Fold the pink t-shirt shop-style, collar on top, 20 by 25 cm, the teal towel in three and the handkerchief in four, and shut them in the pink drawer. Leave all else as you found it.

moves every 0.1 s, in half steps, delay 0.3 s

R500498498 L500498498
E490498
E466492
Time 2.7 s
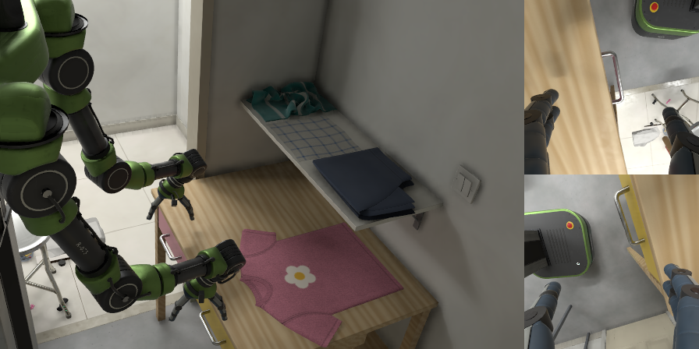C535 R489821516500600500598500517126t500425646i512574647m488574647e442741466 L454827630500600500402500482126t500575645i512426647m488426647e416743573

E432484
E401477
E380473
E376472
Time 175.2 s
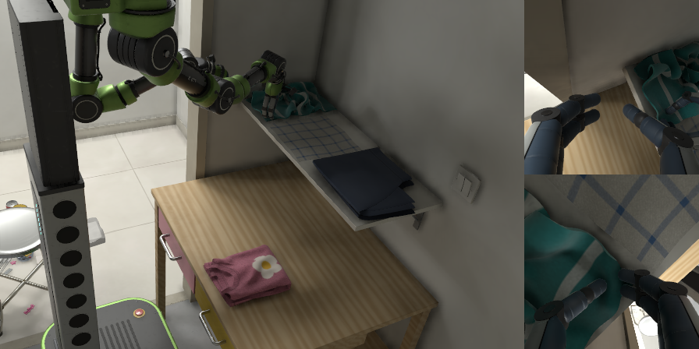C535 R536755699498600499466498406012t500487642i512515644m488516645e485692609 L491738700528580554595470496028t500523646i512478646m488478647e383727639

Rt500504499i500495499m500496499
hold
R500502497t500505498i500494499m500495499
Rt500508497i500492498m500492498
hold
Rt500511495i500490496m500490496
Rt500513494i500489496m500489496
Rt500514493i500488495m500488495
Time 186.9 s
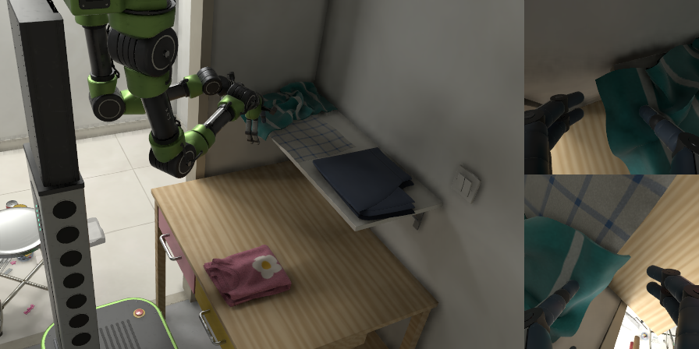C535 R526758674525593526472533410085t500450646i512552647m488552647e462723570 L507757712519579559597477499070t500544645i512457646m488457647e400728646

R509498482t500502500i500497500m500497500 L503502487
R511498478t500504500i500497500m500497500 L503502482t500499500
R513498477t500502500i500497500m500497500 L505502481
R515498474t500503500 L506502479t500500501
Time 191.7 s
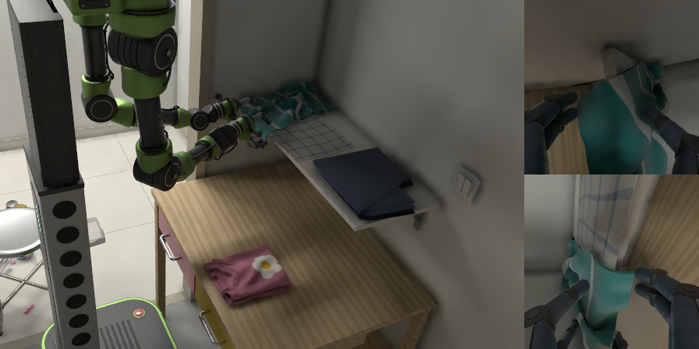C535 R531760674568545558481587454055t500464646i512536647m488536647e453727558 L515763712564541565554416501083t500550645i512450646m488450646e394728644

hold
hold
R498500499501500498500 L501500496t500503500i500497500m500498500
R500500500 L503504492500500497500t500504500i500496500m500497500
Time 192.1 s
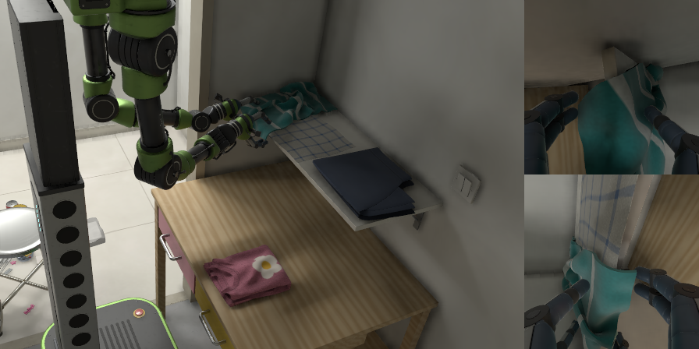C535 R531759675569544557481587455056t500463645i512536647m488536647e453727560 L516763712564540566552415502083t500551645i512450646m488450646e395728644

R502500501503500500500 L506506492500502497500t500506500i500494500m500495500
L506506492t500503500i500497500m500497500
R500500500503502500500 L506504492t500506500i500494500m500494500
R500500500 L504506491t500503500i500497500m500496500
R500500500 L504506491500502497500t500506500i500494500m500493500
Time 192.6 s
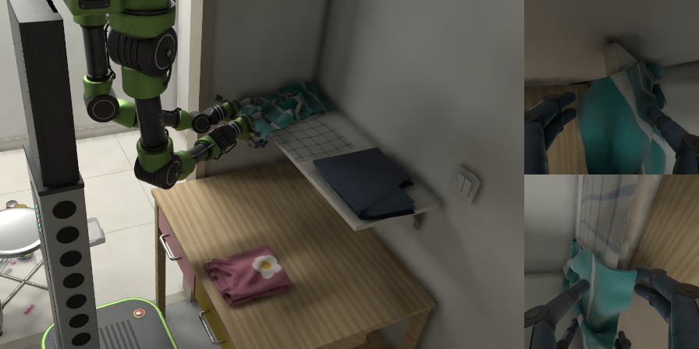C535 R531760675570544557482588455056t500463645i512536647m488536647e454726560 L516764712564540565551414502090t500554645i512447647m488447647e396728644

R500500500502502501500 L503504492m500496500
R500500500 L505500494501500496500t500504500i500496500m500496500
R500500500503502500500 L508498493501500496500t500503500i500497500m500497500
R500498500 L515498497501500496500
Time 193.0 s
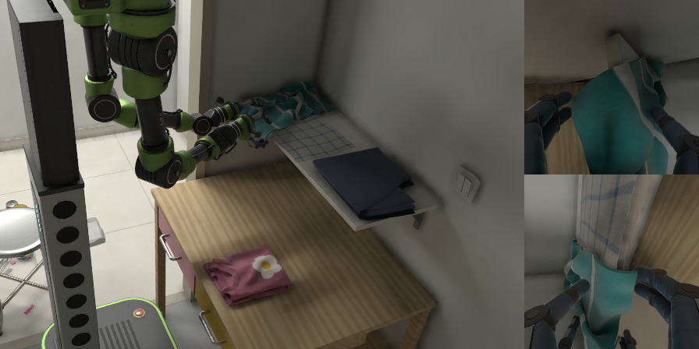C535 R531760675570543557482588456056t500463645i512536647m488536647e454726561 L518765711565540565551414502101t500559645i512442647m488442647e397728645

R500498500 L520496500501500496500t500502500i500498500m500498500
R500498500 L525496504501500496500
L525496507501500496500
L521496506
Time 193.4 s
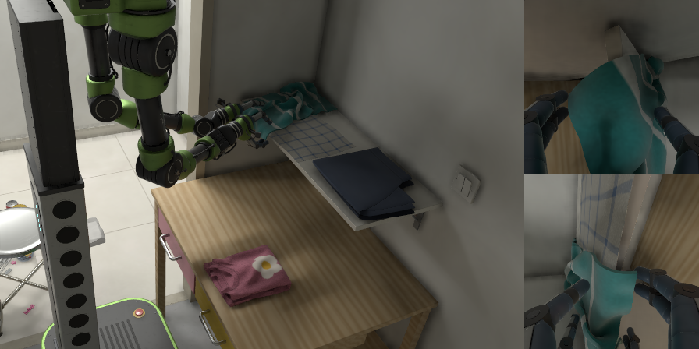C535 R532760676571542557481589458056t500463645i512536647m488536647e454726562 L519765710566538565549413501109t500564645i512438647m488437647e399728645

Ri500499500m500499500 L513496503500500497500t500497500i500502500m500503500
R498496499501502498500 L502494501500498497500t500494501i500504501m500504501
Rt500501500 L493486500501498496500t500497500i500503500m500502500
R497494498t500504500i500497500m500497500 L486482499t500496500i500504500m500504500
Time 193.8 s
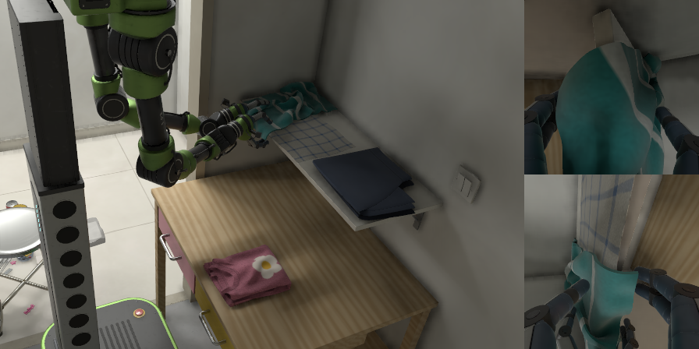C535 R532760676571542557481589458056t500463645i512536647m488536647e454726562 L524764711567536565546411501112t500565645i512436647m488436647e403727647

R498494496t500502500i500498500m500498500 L481484498502500497500t500496499
R498492496503500500500t500504500i500497500m500497500 L478488496t500496500i500504500m500504500
Rt500501500i500499500m500499500 L475492493501498498500t500495500i500504500m500507500
R498494496t500504499i500497499m500497499 L470492493t500494500i500504500m500504500
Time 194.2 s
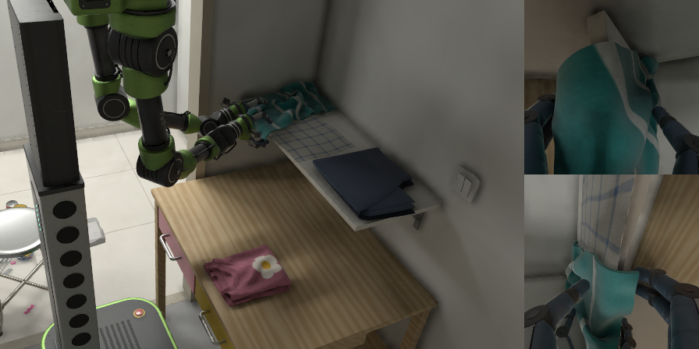C535 R532760676572541556481589458054t500464645i512535647m488535647e454726562 L524763711567534566545411501103t500560646i512440647m488440647e403727647

R498494496t500501500i500499500m500499500 L469494491i500508500m500507500
R496494495t500504500i500497500m500497500 L470496493t500495500i500510500m500504500
R496494495t500501500 L473496492501500498500t500495500i500507500m500507500
R496494495501498498500t500504500i500497500m500497500 L476494495t500495500i500504500m500509500
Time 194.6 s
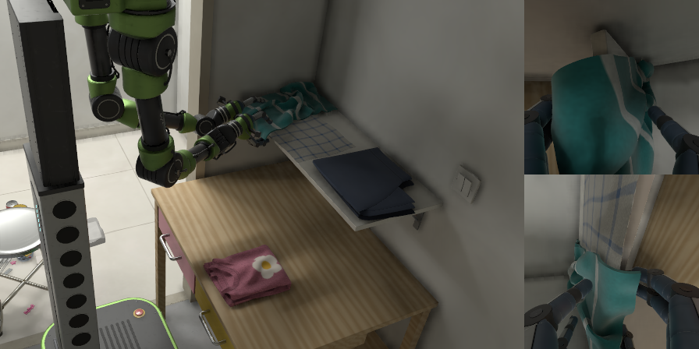C535 R532759676572541557481589459048t500467645i512533647m488533647e454726562 L520761711567533566544410501092t500554645i512445647m488446647e399728645

R495494496t500501500i500497500m500497500 L479492494t500491500i500508500
R496496495t500503500 L481492495501498498500t500498500i500501500m500500499
R494496495i500497500m500497500 L482492494t500492500i500506500m500504500
R495496494t500503500 L484492495t500497500i500503500
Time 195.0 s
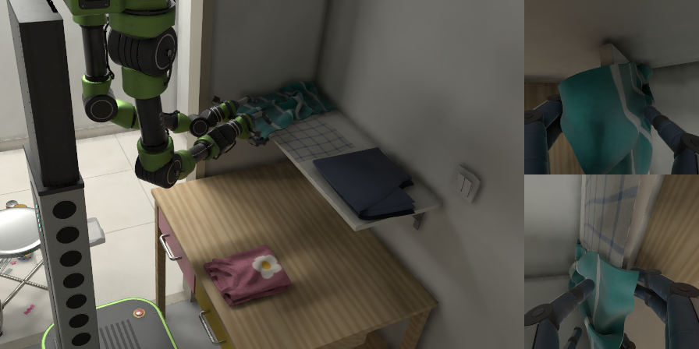C535 R532758675571541557482590459043t500470645i512530647m488530647e454726561 L515760710567533567543410500078t500548645i512453647m488453647e394728644

Rt500507498i500494499m500494499 L484492495500500497500t500491500i500512500m500512500
R496496495503500500500t500501500i500499500m500499500 L485490496t500489500i500512500m500512500
R495496496t500505499i500496499m500496499 L488492496t500496500i500502500m500502500
R495496496t500499501i500499500m500499500 L490492497501498498500t500488498i500508499m500508499
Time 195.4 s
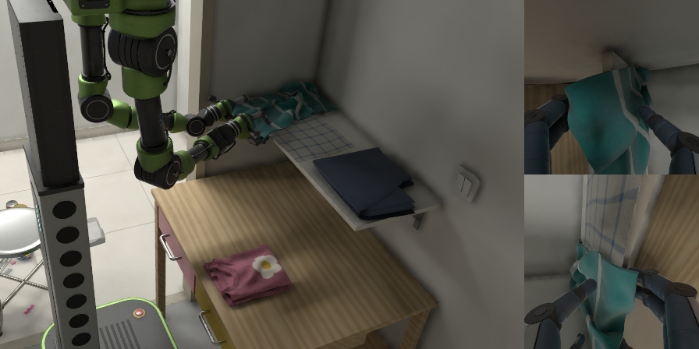C535 R531757674571540558482590459037t500473645i512527646m488527646e453726560 L512759709567532567543410500066t500541645i512459647m488458647e391727643

R495496496t500502500i500497500m500497500 L491492498t500495500i500506500m500505500
R498496496t500498501i500500501m500500501 L494494498i500505500
Rt500503500i500499500m500499500 Li500501500m500501500
Rt500499501i500501501m500500501 L497498498t500490497i500508498m500508498
